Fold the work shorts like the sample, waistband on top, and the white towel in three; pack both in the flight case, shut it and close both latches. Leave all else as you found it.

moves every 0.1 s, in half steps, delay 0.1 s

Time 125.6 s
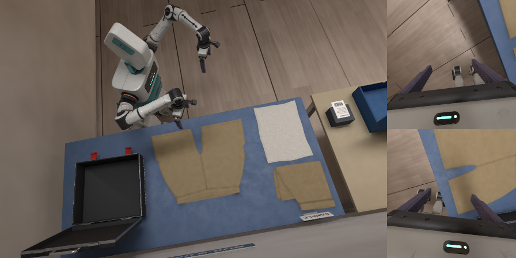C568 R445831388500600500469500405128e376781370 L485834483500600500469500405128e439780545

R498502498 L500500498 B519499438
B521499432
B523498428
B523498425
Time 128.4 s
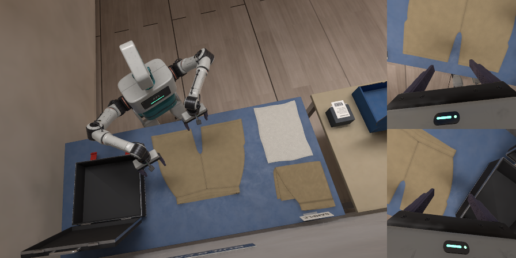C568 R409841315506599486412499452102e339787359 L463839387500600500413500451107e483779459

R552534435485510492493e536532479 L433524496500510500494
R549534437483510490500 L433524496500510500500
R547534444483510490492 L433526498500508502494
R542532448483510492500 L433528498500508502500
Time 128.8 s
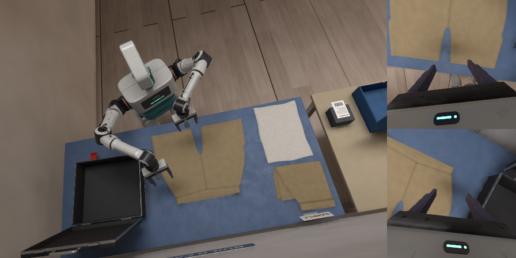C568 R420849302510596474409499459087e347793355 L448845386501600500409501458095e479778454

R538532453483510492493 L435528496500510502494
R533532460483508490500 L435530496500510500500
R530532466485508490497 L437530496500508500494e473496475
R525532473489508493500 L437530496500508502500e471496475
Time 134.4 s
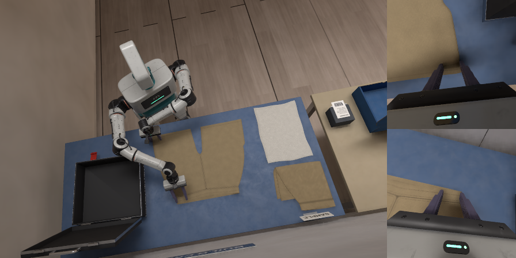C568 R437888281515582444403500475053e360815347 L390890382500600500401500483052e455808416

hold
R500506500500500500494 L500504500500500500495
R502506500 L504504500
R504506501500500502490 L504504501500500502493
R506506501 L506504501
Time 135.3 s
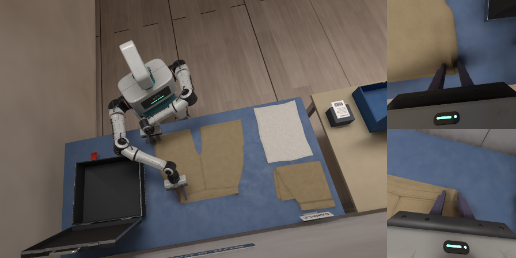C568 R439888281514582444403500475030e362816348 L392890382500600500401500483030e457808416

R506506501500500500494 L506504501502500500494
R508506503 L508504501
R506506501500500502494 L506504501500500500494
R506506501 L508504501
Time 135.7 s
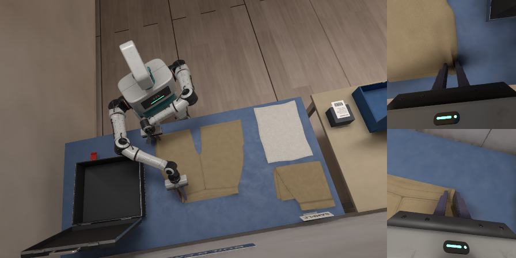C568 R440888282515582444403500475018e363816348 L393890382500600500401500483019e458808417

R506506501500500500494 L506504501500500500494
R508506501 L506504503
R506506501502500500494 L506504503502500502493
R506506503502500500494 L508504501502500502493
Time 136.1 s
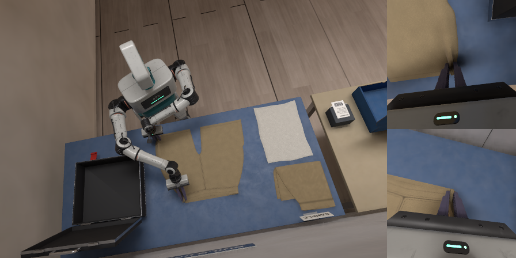C568 R441888282514582444403500475008e364816348 L394890382500600499401500483011e460808417

R508506503 L508504501500500500494
R510506503 L508504503500500498494
L508504503502500500495
R504506501
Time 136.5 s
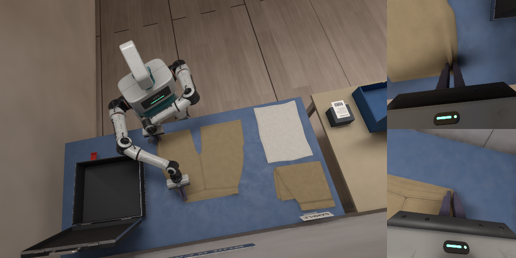C568 R443888282514582444403500475008e366817349 L396890382500600499401500484011e461808417

hold
hold
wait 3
R502500502 L502494500
R502494502500498500500 L502484500
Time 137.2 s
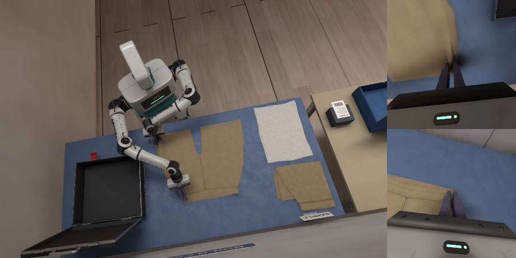C568 R443888282514582444403500475008e366817349 L396889382500600500401500483011e461808418

R502488502498496500500 L502474500
R502482500 L504468500
R502478500498498500500 L506462499e501476510
R502476502498496498500 L508458501
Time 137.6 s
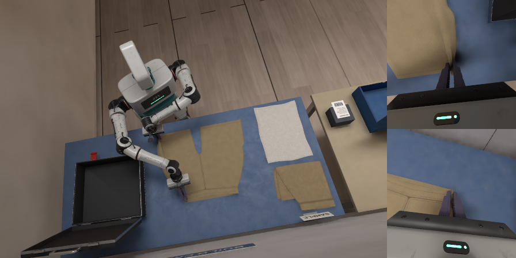C568 R443884282515581444404499473008e365815349 L397882382500600500401500484011e462805419

R504474501498496498500 L510452501
R506474501498496500500 L512450502
R510474503498494500500 L519450504
R514474502498494498500 L521450505
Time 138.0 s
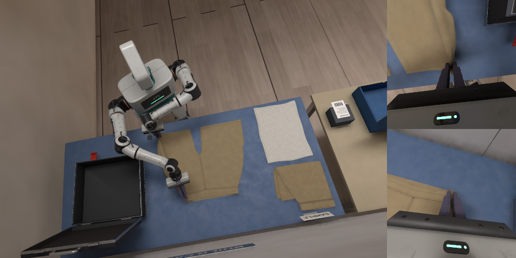C568 R445878283518580443405499470007e364812349 L400871383500600500401500484011e464800422

R514474500498496498500 L525452505
R516474502498496498500 L527452505
R519474504498496498500 L531454504
R519476504498496500500 L533456506e517478524
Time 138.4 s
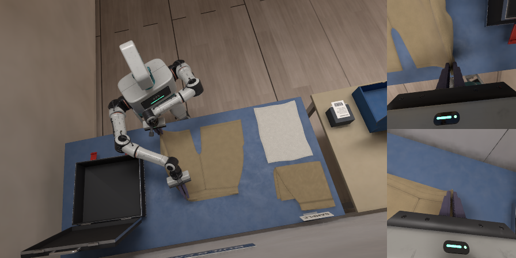C568 R448873284521579443406500466007e365811351 L406860384500600500401500484011e468797426

R519476504498494500500 L535458508
R521476503498494498500 L537458507
R523478503496496499500 L539460507
R525482503496496499500 L543462507
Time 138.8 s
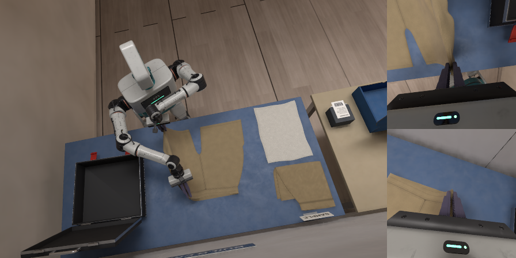C568 R453867284523578442407500463007e368810352 L415851385500600500401500484011e473793431

R525482503498496498500 L545464508
R525482505498496498500 L547466508
R525484505498496500500 L547468508500500498500
R527486505 L548472510
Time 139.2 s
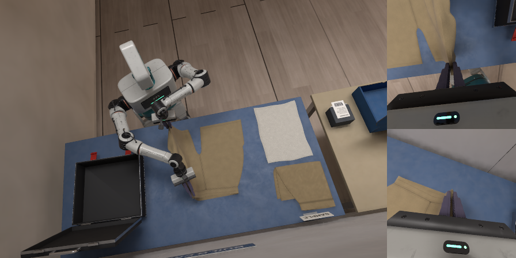C568 R459863285525577442408500460007e372810354 L425843387500600500401500484011e479792437

R527488505 L548476510
R525488503498498498500 L543480507
R521490503 L537484505e517496522
R516492502 L533486506
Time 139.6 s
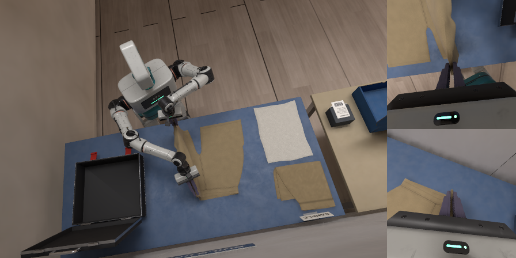C568 R464861286526577441409500459007e378811357 L435839388500600500401500484011e484792441

R517494504 L529490506
R512496502 L525492505
R508498501 L512496502
hold
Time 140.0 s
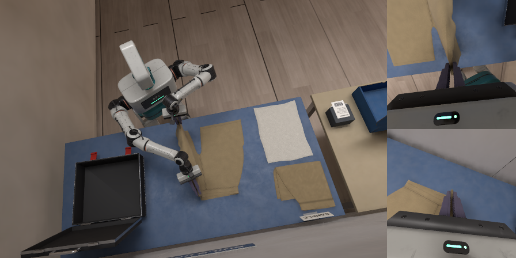C568 R467860287526577441409500459007e381812359 L440837389500600500401500484011e486792444

L500500500
hold
hold
hold
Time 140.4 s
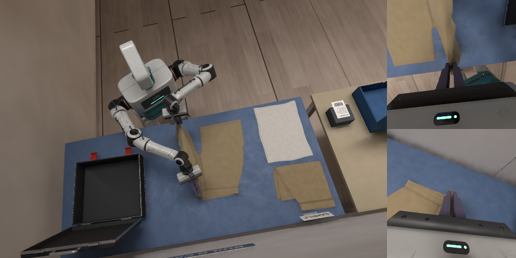C568 R467860287526577441409500459007e381812359 L440837389500600500401500484011e486792444

hold
R498500498 B500500501
R496500497 L498500498 B500500503
R494500497 L498500498500502500500 B500500505
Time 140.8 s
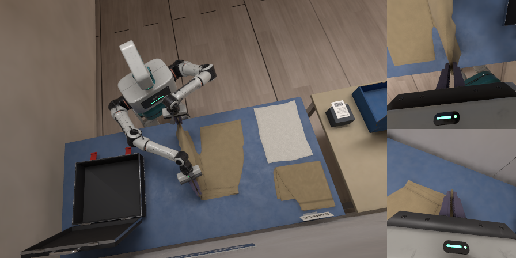C568 R467860287527577441409500459007e381812358 L440837389500600500401500483011e486792444

R491500495 L496500499 B500500507
R489500493500502500500 L496500497500502500500 B500500509
R485500492500504500500 L493500493500502500500 B500500510
R479500491500504500500 L491500493500504500500 B500500512
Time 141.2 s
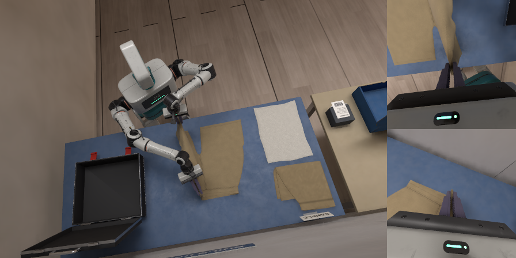C568 R469860288527577442409500458007e382811357 L441837390500600500402500482011e486792446

R474500487500504500500 L489500491500504500500 B500500515
R472500485500504500500 L489498491500504500500 B500500517
R467500482500506500500 L487500490500506500500 B500500518
R461498479500506500500 L484500486498506500500 B500500519
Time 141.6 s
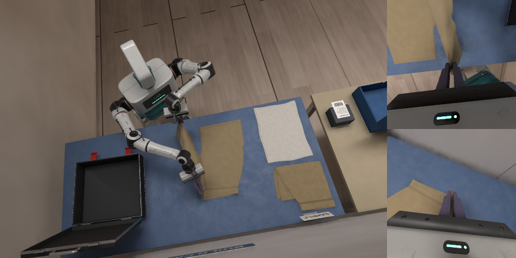C568 R471860289528577442410500456007e382809354 L442837391500600500402500481011e484792448

R457500477500506500500 L482500484498506500500 B500500520
R455500477500508500500 L480500484500508500500 B500500521
R453500476500508500500 L480500484500508500500 B500500522
R452500474500508500500 L480500484500508500500 B500500522
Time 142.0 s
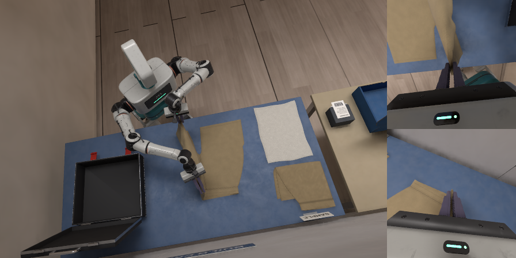C568 R473860290529576442410500455007e381807350 L442837391500600500402500480011e482792451

R450500474500508500500 L480498482500508500500 B500500523
R448500474500508500500e464486486 L478500483500510500500e480494482 B500500523
R446500472500510500500 L478500483500510500500 B500500523
R446500471500510500500 L477498481500508500500 B500500523
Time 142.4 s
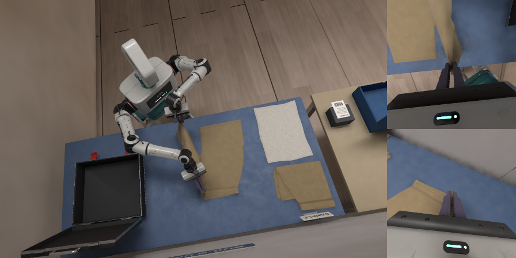C568 R473860290529576442411500455007e381805347 L443837392500600500402500480011e478791454

R446500471500508502500 L477500481500508500500 B500500523
R446500472500508502500 L477500481498508500500 B500500522
R446500472500510500500 L478500483498508500500 B500500521
R448500472500510500500 L480500482500510500500 B500500520
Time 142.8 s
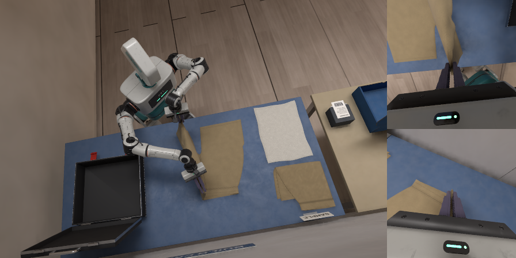C568 R473860290529576442411500455007e380804343 L443837392500600500402500479011e474792456

R450500472500508500500 L480500482500510500500 B500500519
R452500474500508500500 L480500482500508500500 B500500517
R455500477500508500500 L482498484500506500500 B500500516
R459500479500506500500 L482498486500506500500 B500500514
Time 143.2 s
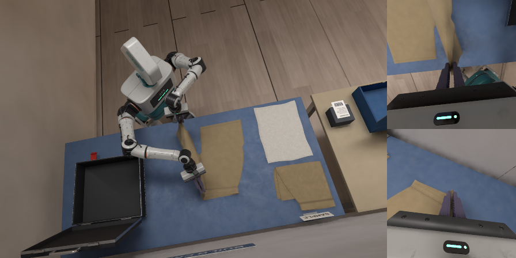C568 R472860289528576442410500456007e379803340 L442837391500600500402500480011e471792457

R463500480500506500500 L484500488500506500500 B500500512
R466498482500506500500 L486500488500506500500 B500500510
R470500486500504500500 L489500489 B500500509
R476500487500504502500e482496498 L491500491498504500500 B500500507
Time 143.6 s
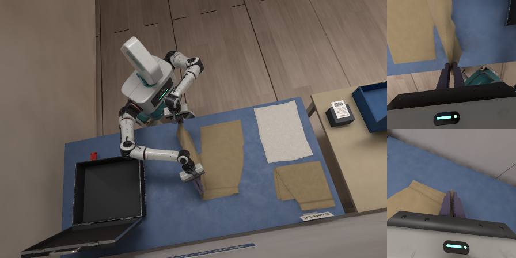C568 R470860289528576442410500457007e377803338 L441837390500600500402500481011e468792457

R480500488500504502500e490494501 L491500493498504500500 B500500504
R485498490 L491500495500502500500 B500500502
R485500492500502500500 L493500495500502500500
R489502495500502500500 L498500496500502500500
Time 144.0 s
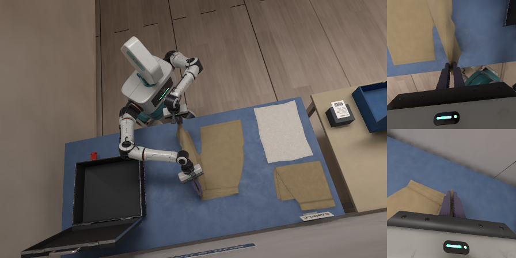C568 R468860287527577442409500458007e376803338 L440837390500600500402500483011e467793456

R494500497 L498500498
hold
hold
hold
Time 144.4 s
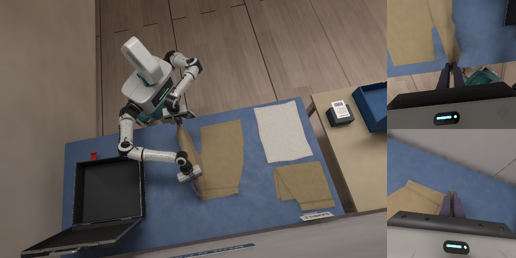C568 R467860287527577442409500458007e375803338 L440837389500600500401500483011e466793456

R500500500
hold
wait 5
R506498501 L510496501
R510496501e510508499 L521494503e503490512
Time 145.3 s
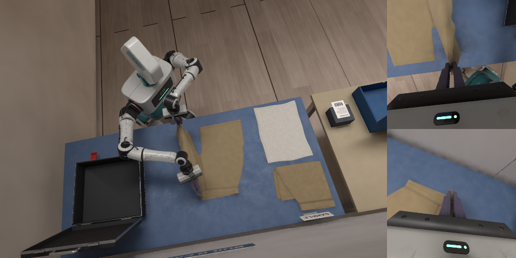C568 R467860287527577442409500458007e375803338 L441837389500600500401500483011e467793456

R514496502e512512499 L527494507e502484516
R516496502e514510500 L531492506e506490515
R519494504 L535490508
R521496503 L541490509
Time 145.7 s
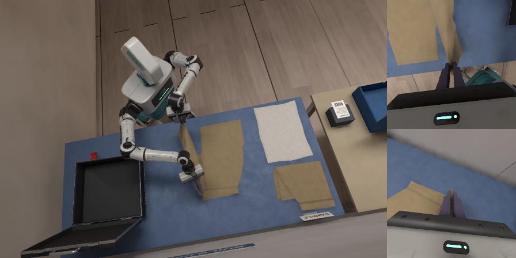C568 R471859287526577442409500458007e379805338 L448835391500600500401500483011e468791459

R525496505 L545494508
R527496505500500498500 L549496508
R529498504 L556498509
R531500504 L558500511
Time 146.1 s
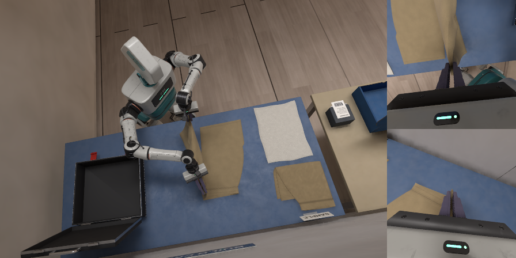C568 R477858288527577442409500458007e384805340 L459834392500600500401500483011e472792462

R531502504 L560502511
R531502506 L558506511
R531504506 L558508511
R531504506 L558510511e516506514
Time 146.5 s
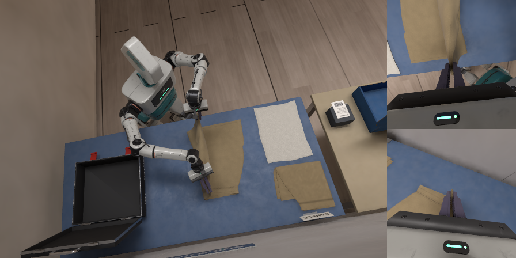C568 R485859290527577442409500458007e392806343 L474836395499600500401499483011e477795465

R529506504 L556512511e514504512
R529506504 L554512511
R529508504 L554516509
R527510505 L554522509
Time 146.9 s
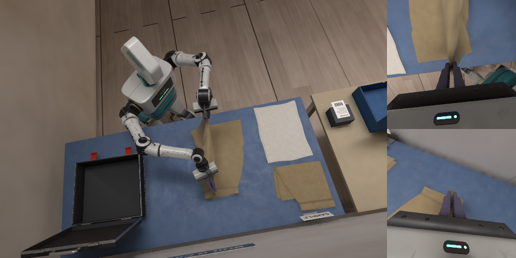C568 R490860291527577442409500458007e399809346 L484838397500600500401500483011e480797467

R527512505 L552526510
R527514505 L550526510
R525514503 L547530508
R523516503 L545530508
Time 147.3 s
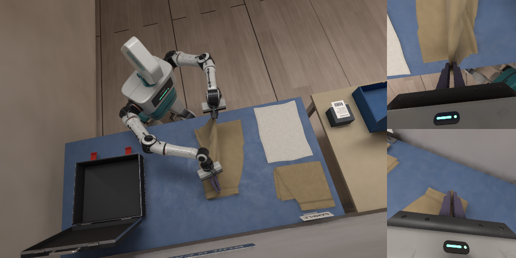C568 R496864292527577442409500458007e405812349 L497846399500600500401500483011e484801469

R523516505 L543532509
R523518503 L541534509
R520518501 L539538507
R519520504 L537540505e511514507
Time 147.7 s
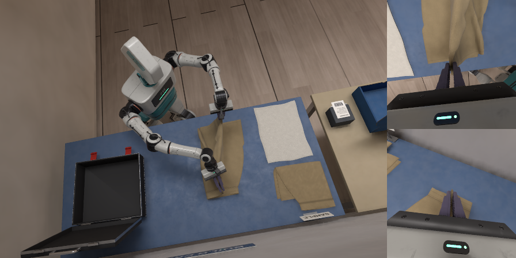C568 R501868292527577442409500458007e410816352 L505853400500600500401500483011e488806470

R516518502 L531540506
R514518502 L527536507
R512518502 L525534505
R510518503 L521532503
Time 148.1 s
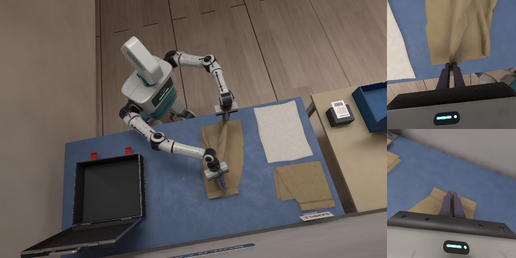C568 R504872293527577442409500458007e414819355 L511861401500600500401500483011e490809472

R508516499 L516530502
R508512501 L512526502
R506510501 L510522503
R504508500 L508518503
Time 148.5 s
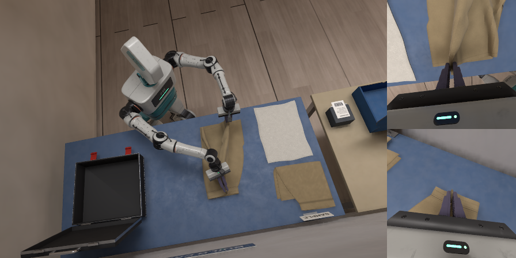C568 R506875293527577442409500458007e416822357 L514867402500600500401500483011e492813472

R502506500 L504510501
R500502500 L502502500
hold
hold
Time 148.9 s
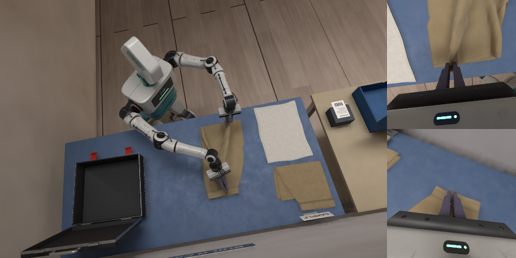C568 R506876293527577442409500458007e416822357 L515868402500600500401500483011e492813472

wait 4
R502504500 L504508501
R504508501 L508518503
R506512503 L513528504
R506514503 L515534506
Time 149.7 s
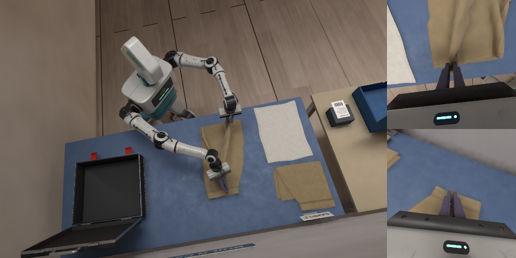C568 R507877294527577442409500458007e417823357 L517872402500600500401500483011e493815473

R506516501 L513536504
R504516500 L510538503
R504516500 L508538503e504510503
R504516500 L506536503
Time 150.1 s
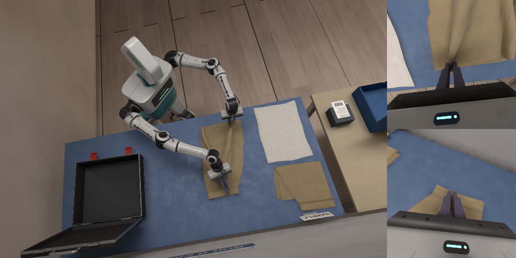C568 R508881294527577442409500458007e419826359 L519881403500600500401500483011e494819474

R504512501 L504530501
R504508501500500500518 L502524502500502500514
R502506500 L500512500
L500504500500500500500
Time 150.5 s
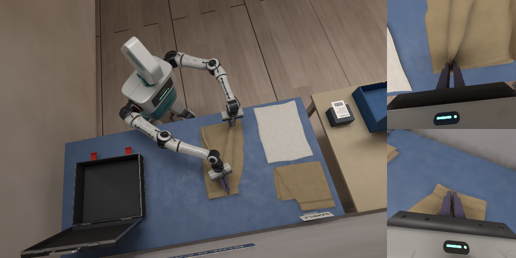C568 R508883294527577442409500458007e420828360 L520886403500600500401500484011e495821474

hold
hold
hold
R500500500500500500525 L498500500500500500525
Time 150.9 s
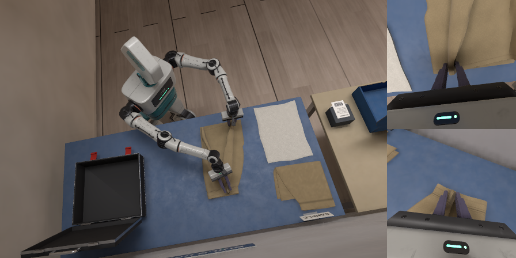C568 R508883294527577442409500458025e420828360 L520886403500600500401500484025e495821474

hold
hold
hold
R500500500500500500525 L500500500500500500525
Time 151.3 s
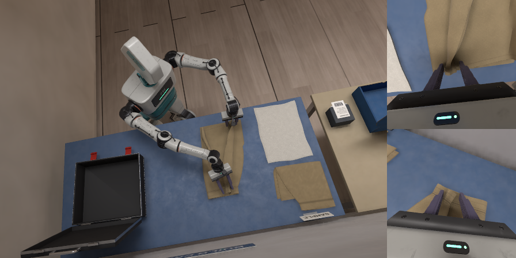C568 R508883294527577442409500458050e420828360 L519886403500600500401500484050e495821474

hold
hold
hold
R500500500500500500520 L500500500500500500520
